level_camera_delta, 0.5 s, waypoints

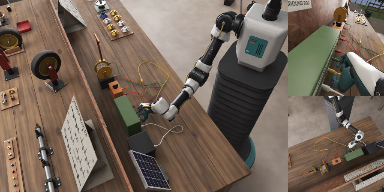R -87 1254 853, -35 91 -22, -36 9 93, 11, tips 18 29 106, 18 65 108, 7 44 74, -10 40 66, -21 39 60. Base. Camera 1313, -4 78 63, 100 5 0

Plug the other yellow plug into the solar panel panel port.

R504494502500500500501t499500499i500500500m500500499r500500500l500500500 B500500500
